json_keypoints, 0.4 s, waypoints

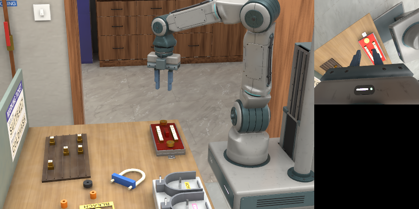R 339 -156 184, 0 -1 -100, -90 43 0, 35. Base. Camera 578 1313 737, -13 -91 -39, -99 14 0
{"arm": {"points": [338.9, -155.0, 304.4, 363.6, -167.5, 184.5, 314.4, -143.8, 184.3]}, "base": [0.0, 0.0, 0.000]}

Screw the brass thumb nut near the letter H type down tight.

{"done": true}
